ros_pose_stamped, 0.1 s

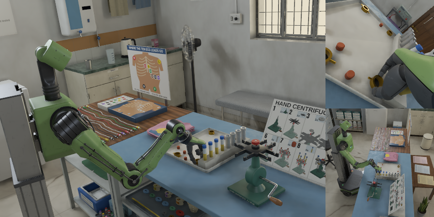R 612 -164 21, 2 -13 -99, 99 17 0, 15, tips 15 27 124, 15 69 125, 6 44 70, -10 40 62. Base. Camera -107 -1370 791, 40 85 -33, 89 -45 -10
pose: {position: {x: 0.6121, y: -0.1635, z: 0.0210}, orientation: {x: 0.642, y: 0.764, z: -0.043, w: 0.051}}
gripper: {position: 0.0146}
thumb: {thumb_x: 0.0151, thumb_y: 0.0265, thumb_z: 0.1243}
index: {index_x: 0.0153, index_y: 0.0687, index_z: 0.1250}
middle: {middle_x: 0.0062, middle_y: 0.0435, middle_z: 0.0699}
ring: {ring_x: -0.0098, ring_y: 0.0402, ring_z: 0.0621}
base: {forward: 0.0000, left: 0.0000, turn_left: 0.000}

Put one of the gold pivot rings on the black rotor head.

pose: {position: {x: 0.6123, y: -0.1626, z: 0.0212}, orientation: {x: 0.566, y: 0.814, z: -0.075, w: 0.108}}
gripper: {position: 0.0000}
thumb: {thumb_x: 0.0160, thumb_y: 0.0384, thumb_z: 0.1216}
index: {index_x: 0.0170, index_y: 0.0581, index_z: 0.1227}
middle: {middle_x: 0.0062, middle_y: 0.0435, middle_z: 0.0669}
ring: {ring_x: -0.0098, ring_y: 0.0402, ring_z: 0.0591}
